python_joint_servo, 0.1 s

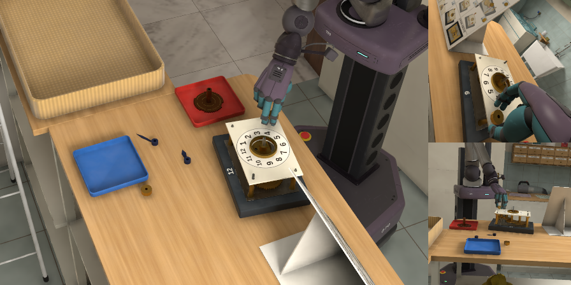R joints 29 24 36 127 -136 4 115, 476 63 118, 1 -2 -100, 94 34 1, 34, tips 16 22 125, 24 70 125, 6 72 125, -10 41 60, -22 40 55. Torso joints 694. Camera 1489 802 1363, -50 -46 -74, -71 70 4
arm.servo_j([0.502, 0.418, 0.620, 2.215, -2.372, 0.074, 2.004])
arm.gripper.move(0.034)
arm.move_thumb(0.016, 0.022, 0.125)
arm.move_index(0.024, 0.070, 0.125)
arm.move_middle(0.006, 0.072, 0.125)
arm.move_ring(-0.010, 0.041, 0.060)
arm.move_little(-0.022, 0.040, 0.055)
torso.move(0.694)

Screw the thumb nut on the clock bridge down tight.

arm.move_index(0.024, 0.071, 0.126)
arm.move_middle(0.006, 0.071, 0.125)
arm.move_ring(-0.010, 0.039, 0.064)
arm.move_little(-0.021, 0.039, 0.058)
